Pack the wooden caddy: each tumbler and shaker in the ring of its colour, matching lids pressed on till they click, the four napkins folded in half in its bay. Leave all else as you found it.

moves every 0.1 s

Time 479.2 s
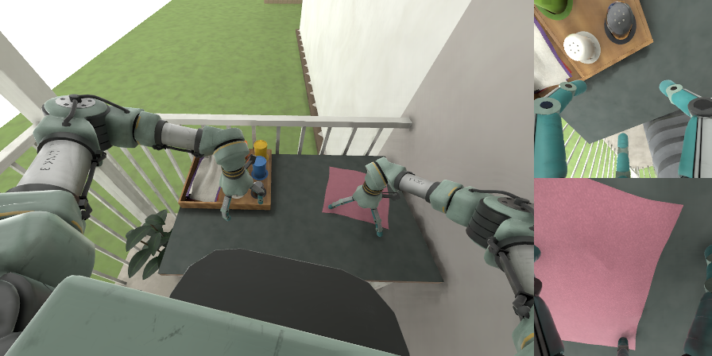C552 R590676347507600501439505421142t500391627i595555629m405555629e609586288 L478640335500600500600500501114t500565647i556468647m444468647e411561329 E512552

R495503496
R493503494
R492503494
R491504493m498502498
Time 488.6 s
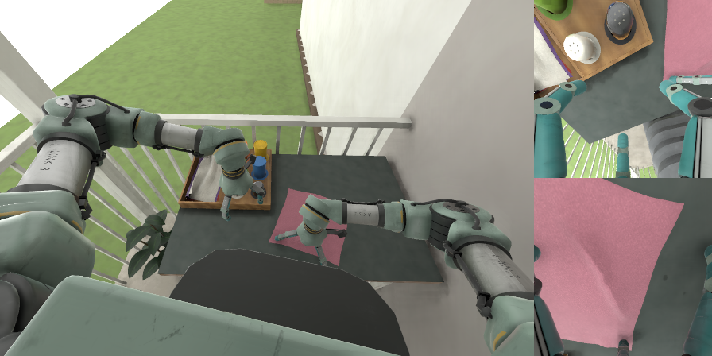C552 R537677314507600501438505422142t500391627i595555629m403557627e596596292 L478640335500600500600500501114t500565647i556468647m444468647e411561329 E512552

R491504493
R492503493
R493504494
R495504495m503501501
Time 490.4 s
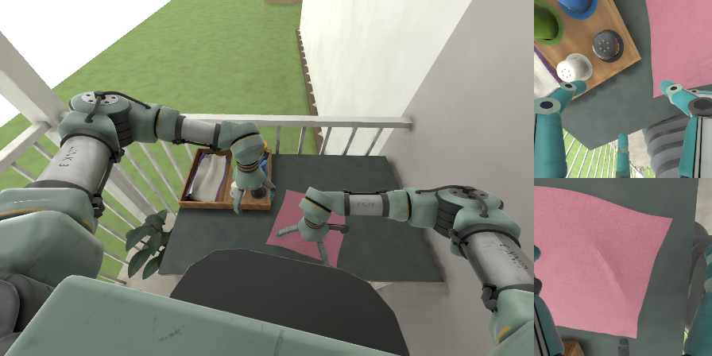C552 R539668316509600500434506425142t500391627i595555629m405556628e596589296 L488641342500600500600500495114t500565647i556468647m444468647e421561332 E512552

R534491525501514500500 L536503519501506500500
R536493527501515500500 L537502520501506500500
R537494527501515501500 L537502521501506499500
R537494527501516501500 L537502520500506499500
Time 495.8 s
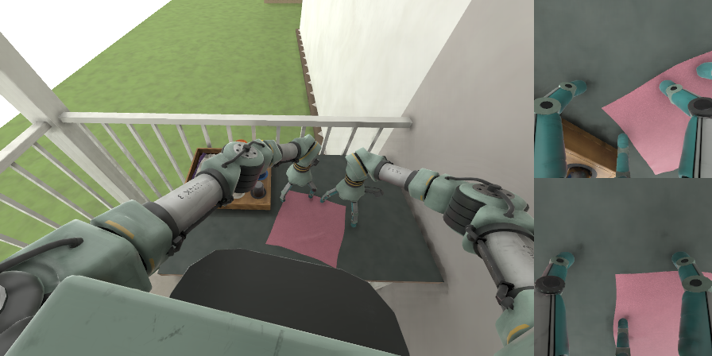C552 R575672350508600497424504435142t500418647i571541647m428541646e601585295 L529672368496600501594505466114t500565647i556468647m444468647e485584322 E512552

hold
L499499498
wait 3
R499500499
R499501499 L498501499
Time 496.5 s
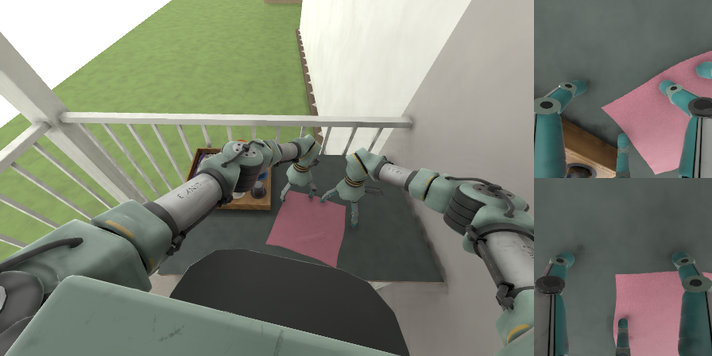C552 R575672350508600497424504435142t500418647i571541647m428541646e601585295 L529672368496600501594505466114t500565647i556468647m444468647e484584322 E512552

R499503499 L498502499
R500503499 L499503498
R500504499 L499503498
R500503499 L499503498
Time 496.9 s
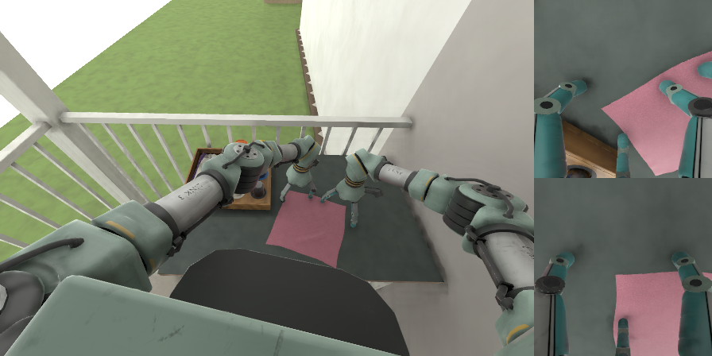C552 R575672351508600497424504435142t500418647i571541647m429542647e601586295 L528672368496600501594505466114t500565647i556468647m444468647e485585322 E512552

L499503499
Rm501499500 L499503499
Rm501498500 L499504499
Lt500501500
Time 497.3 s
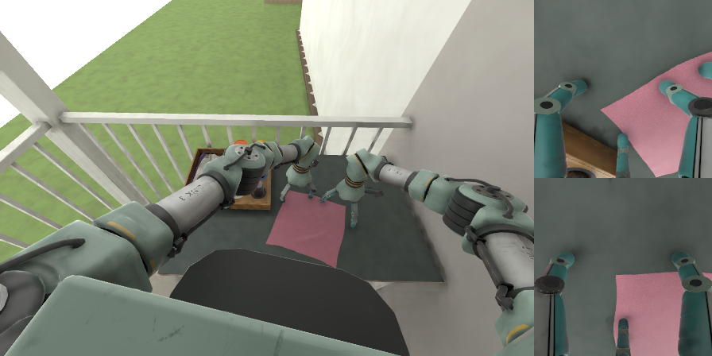C552 R575672351507600498424504435142t500418647i571541647m429542646e601586295 L529673368496600501594504466114t500565646i556468647m444468647e486586321 E512552

R499503498
L499502498
R500503499m500498501
L500502498
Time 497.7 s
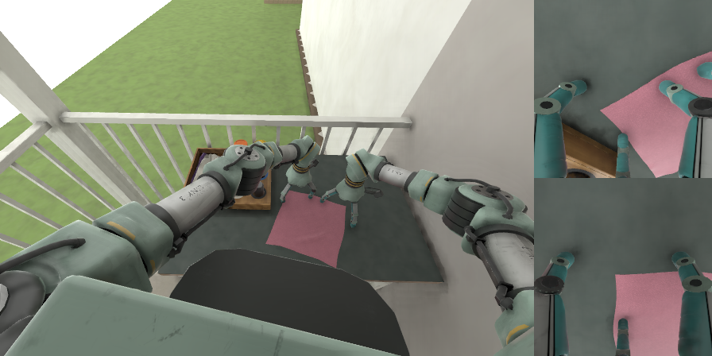C552 R575673351507600498424504435142t500418647i571541647m429541646e601586295 L529673368497600501594503466113t500564646i556468647m444468647e486586322 E512552

L501502498t500502501
R500503498m500498501 L502503497
L503503497t500504500
L503503497
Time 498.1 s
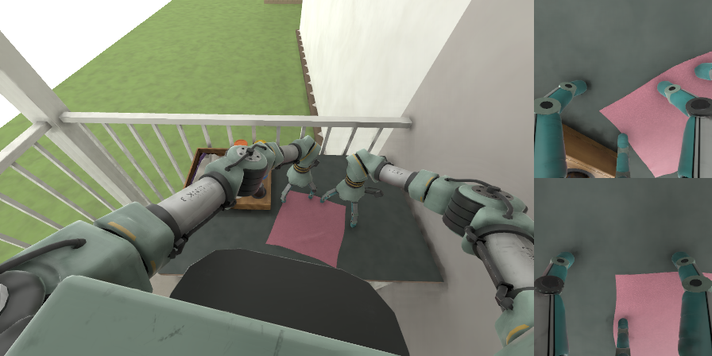C552 R575673351507600498424504435142t500418647i571541647m429541646e601586295 L530673368497600501594503465112t500562647i556468647m444468647e487586321 E512552

Rm501498501 L504503496
L504503496t500507499
L504503495
L504502495t500508499
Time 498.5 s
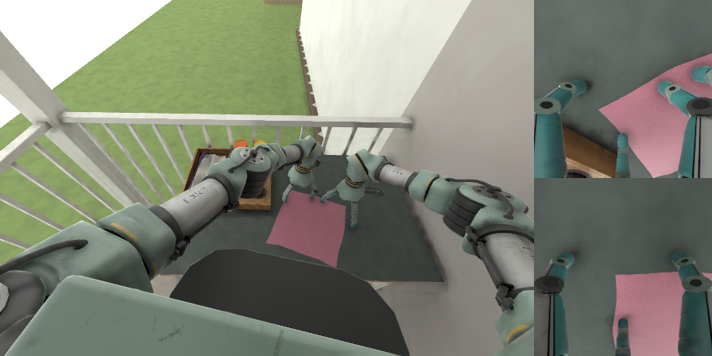C552 R575673351507600498424504435142t500418647i571541647m429541647e601586295 L531673368497600501594503466112t500563647i556468647m444468647e489586320 E512552

L504502495t500508499
L504503495
L503503496
L504503495
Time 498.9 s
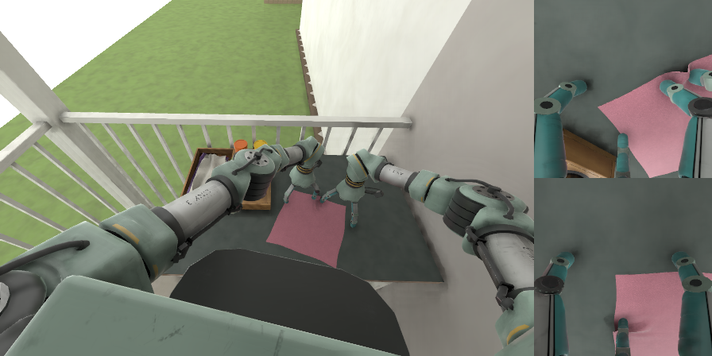C552 R575673351507600498424504435142t500418647i571541647m429541647e601586295 L532673367497600501594503466114t500565646i556468647m444468647e491586318 E512552

L504502495
hold
L502502495
L501502496
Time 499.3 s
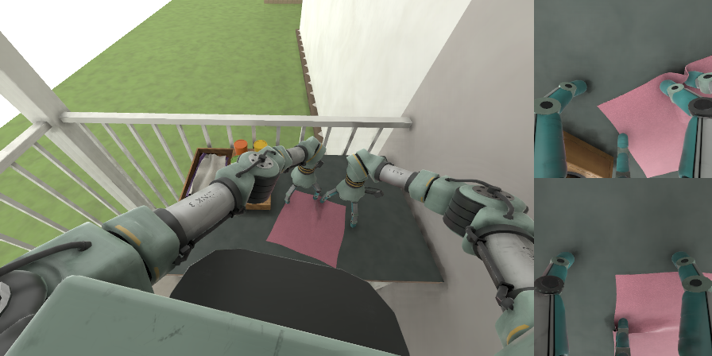C552 R575673351506600498424504435142t500418647i571541647m429541647e601586295 L533673367497600501594503466114t500566646i556468647m444468647e493587317 E512552

hold
hold
L500502496
hold
Rm501497501 Lt500505500
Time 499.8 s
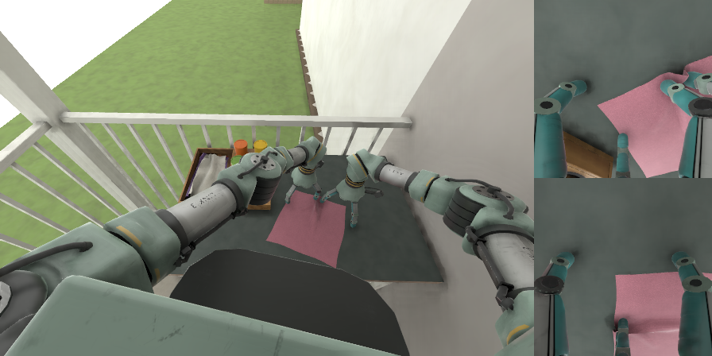C552 R575673351507600498424504435142t500418647i571541647m429541647e601586295 L534673367497600501594503466114t500566647i556468647m444468647e494587316 E512552

hold
R500502498
R501500498 L499499497
R502495498 L497494497
R503488498 L495487499t500503500
R501484492 L491483496t500499500
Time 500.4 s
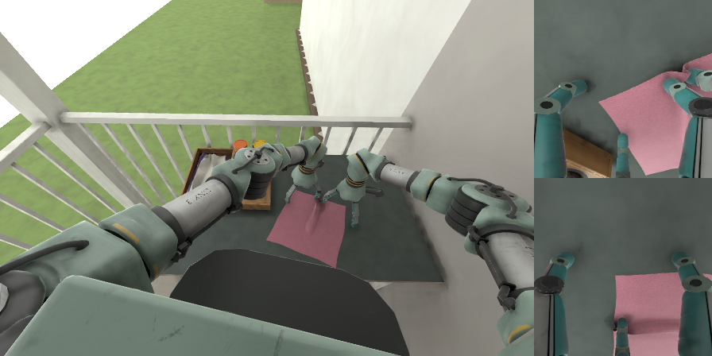C552 R576671350507600497424504435142t500418647i571541647m429539647e602585295 L533672366496600501594504466117t500571647i556468647m444468647e489585320 E512552

R496485483m500501500 L488485487t500496500
R492490473m500502499 L485489477t500495500
R487495468500501500500 L483494469500501500500
R486498464 L482497464
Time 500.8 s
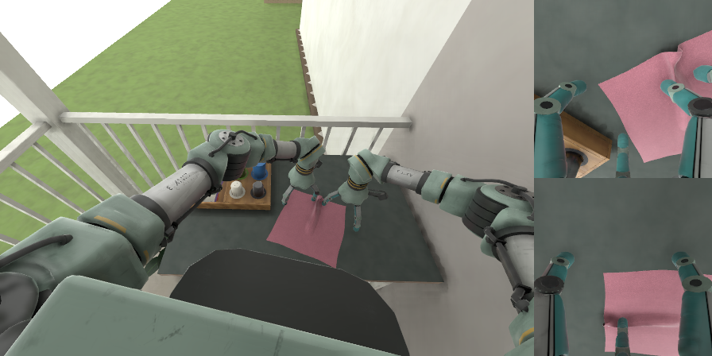C552 R574667344508600498424504435142t500418647i571541647m430540647e607582292 L530668362496600502594505466115t500567647i556468647m444468647e475580328 E512552

R485500462500501501500 L482499463
R484501462500501501500 L482500462499501501500
R485501462 L482500463
R485500462 L483500463
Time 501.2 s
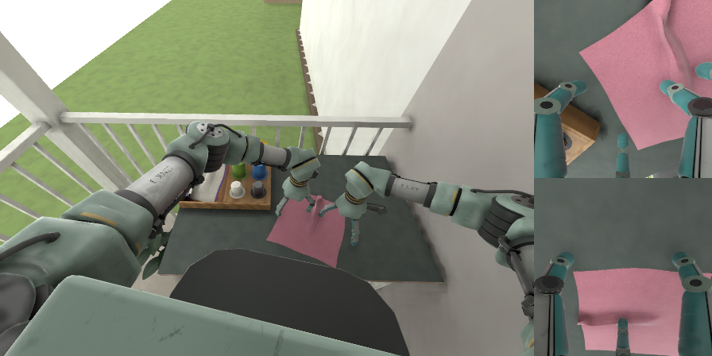C552 R569667332507600498423504436142t500418647i571541647m429541646e612583287 L524667349495600502593505465114t500566647i556468647m444468647e464577331 E512552

R485500462500501500500 L483500463500501500500
R484500462500501501500 L483500463
R484501462 L482500463500501500500
R484500462500501501500 L482500463
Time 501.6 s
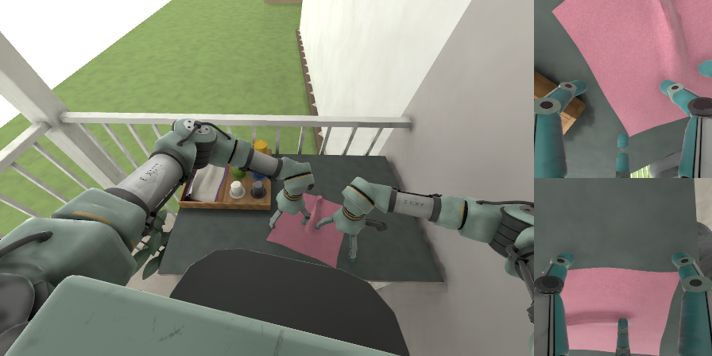C552 R563667317507600498422504437142t500418647i571541647m429541646e615585283 L517667335495600502593505464114t500566647i556468647m444468647e457577333 E512552

R485500462 L483500463
R485501463 L483500464499501501500
R485501464500501500500 L484501465
R487505470 L486504471500501501500
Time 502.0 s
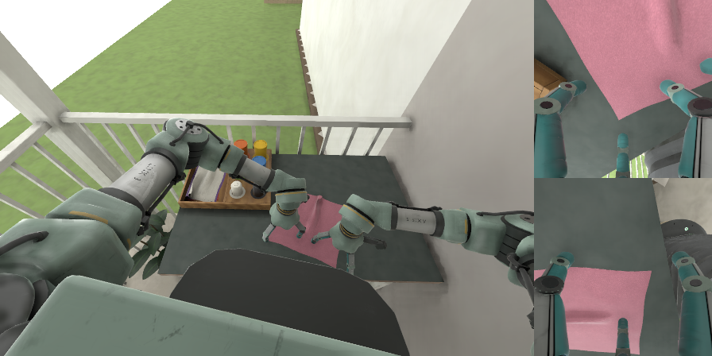C552 R558667305506600498422504438142t500418647i571541647m429541646e616588280 L512667323495600502593506463114t500566647i556468647m444468647e453577333 E512552

R492511479499501500500 L490511481
R496515489 L495515490
R498514496 L498514496
R499509499 L499509498
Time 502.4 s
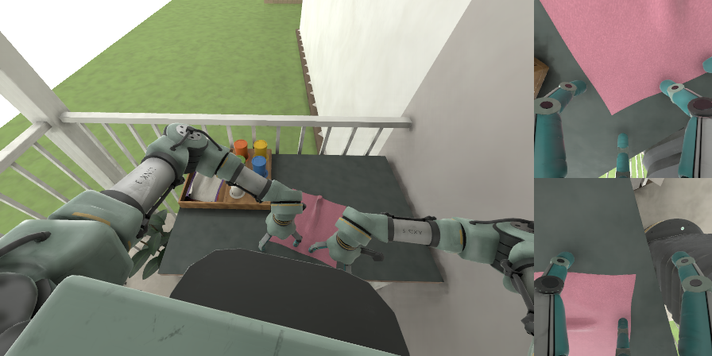C552 R556671300506600497421503438142t500418647i571541647m429541646e616592279 L509671318494600502592506462114t500566647i556468647m444468647e452580332 E512552

hold
hold
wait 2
R500501499 L500501500
hold
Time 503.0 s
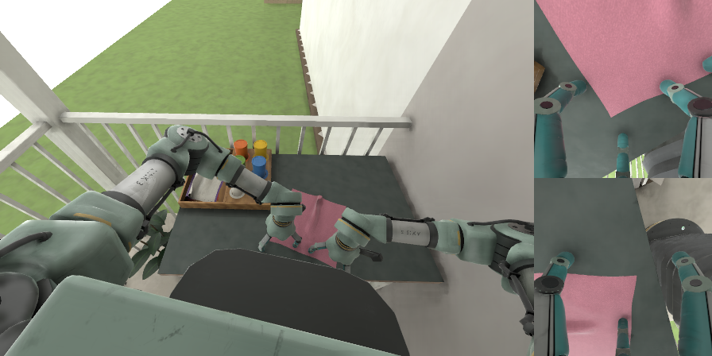C552 R556672300506600497421503438142t500418647i571541647m429541646e615592279 L509672318494600502592506462114t500566647i556468647m444468647e452581332 E512552

L500501500
hold
hold
Rm500501500
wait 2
L500501500
R500502499 L500502500
Rm500500501 L499503499
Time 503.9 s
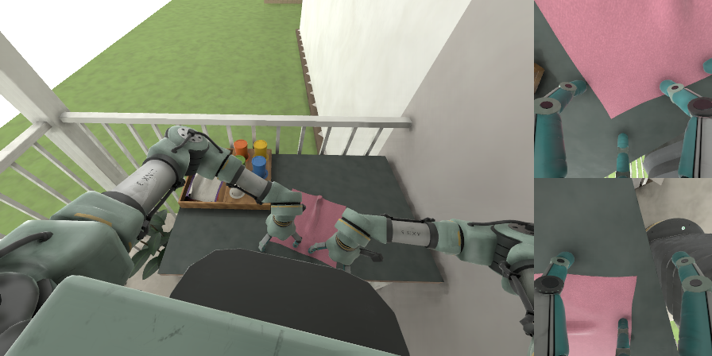C552 R556673300506600497421503438142t500418647i571541647m429541646e615592278 L509673318494600502592506462114t500565647i556468647m444468647e452581332 E512552

R500503499 L499503499
R499503499500500500500 L499504499
L499503499
R499502499
